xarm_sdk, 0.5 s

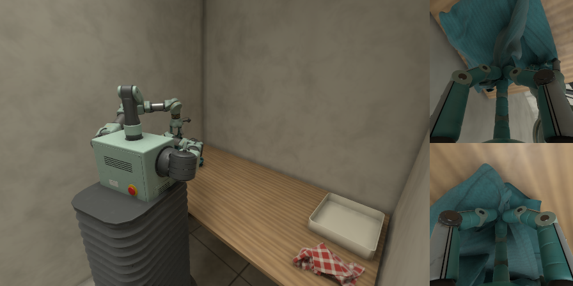R 464 197 850, 1 -1 -100, -20 98 -1, 8, tips 0 -16 141, 10 5 140, -8 4 140. L 592 213 1060, 19 10 -98, -24 -96 -14, 2, tips 0 11 144, 8 -4 142, -7 -3 142. Base. Camera -514 -616 1531, 84 41 -36, 44 -90 2
right.set_servo_cartesian([464.1, 196.8, 849.8, -179.4, 0.3, -168.7])
right.set_gripper_position(46)
right.move_thumb(0.0, -15.8, 141.3)
right.move_index(9.6, 4.8, 139.7)
right.move_middle(-7.9, 4.0, 139.7)
left.set_servo_cartesian([592.3, 212.6, 1060.0, -171.7, -9.2, -15.1])
left.set_gripper_position(13)
left.move_thumb(0.0, 10.6, 143.5)
left.move_index(7.6, -4.3, 142.2)
left.move_middle(-7.3, -2.9, 142.5)
base.move(0.0, 0.0, 0.0)

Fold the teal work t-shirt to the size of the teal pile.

right.set_servo_cartesian([462.7, 198.3, 848.1, -179.9, 0.1, -168.6])
right.set_gripper_position(263)
right.move_thumb(0.0, -30.3, 146.8)
right.move_index(26.5, 15.4, 147.2)
right.move_middle(-26.8, 15.6, 146.9)
left.set_servo_cartesian([592.2, 212.7, 1060.2, -171.7, -9.3, -15.1])
left.set_gripper_position(91)
left.move_thumb(0.0, -9.2, 130.6)
left.move_index(-16.2, 9.2, 123.1)
left.move_middle(16.6, 10.0, 123.2)
base.move(-0.1, 0.1, 0.0)
